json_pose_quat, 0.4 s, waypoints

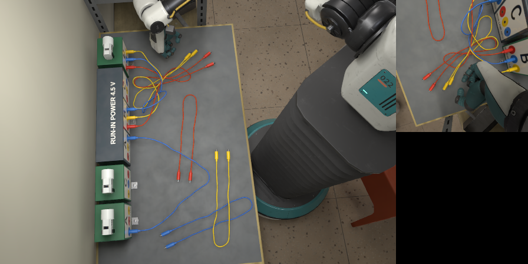R 200 -594 87, -68 13 -72, 73 15 -67, 8, tips 18 30 106, 18 64 108, 6 44 74, -10 40 66, -22 39 59. Base. Camera 548 -57 1094, -18 -22 -96, -77 64 0
{"arm": {"position": [0.200, -0.594, 0.087], "rotation": [0.321, -0.620, -0.689, 0.195], "gripper": 0.008, "thumb": [0.018, 0.030, 0.106], "index": [0.018, 0.064, 0.108], "middle": [0.006, 0.044, 0.074], "ring": [-0.010, 0.040, 0.066], "little": [-0.022, 0.039, 0.059]}, "base": [0.000, 0.000, 0.000]}

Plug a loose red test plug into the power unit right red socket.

{"arm": {"position": [0.182, -0.578, 0.084], "rotation": [0.310, -0.439, -0.830, 0.151], "thumb": [0.018, 0.031, 0.106], "middle": [0.006, 0.043, 0.074], "ring": [-0.010, 0.041, 0.066], "little": [-0.021, 0.039, 0.060]}}
